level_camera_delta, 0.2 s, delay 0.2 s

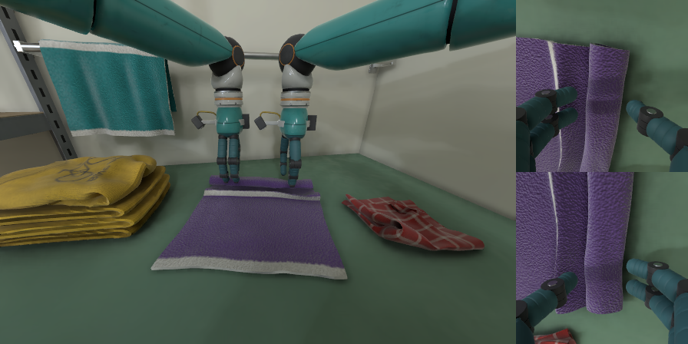R 76 172 374, 0 100 -6, 3 6 100, 48, tips 0 -33 146, 12 32 147, -12 32 147. L -59 171 389, 1 100 -6, 6 6 100, 48, tips 0 33 146, 12 -32 147, -12 -32 147. Base. Head 0 24. Camera 1072, 0 41 91, 100 0 0

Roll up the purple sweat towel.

R499518500497500500501t500500500i500500500m500500500 L500517499497500500500t500500500i500500500m500500500 B500500500
